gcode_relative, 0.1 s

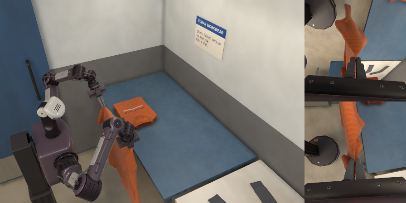R 395 -230 1214, 18 42 -89, 98 -8 16, 3. L 393 186 1214, 18 -42 -89, 98 6 17, 3. Base. Camera 41 -1199 2237, 37 72 -58, 88 -47 -1

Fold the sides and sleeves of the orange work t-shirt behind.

T1 G91 G1 X20.8 Y-0.4 Z-52.4 A0.0 B0.0 C0.0 S0.7
T2 G91 G1 X20.7 Y0.3 Z-52.4 A0.0 B0.0 C0.0 S3.8
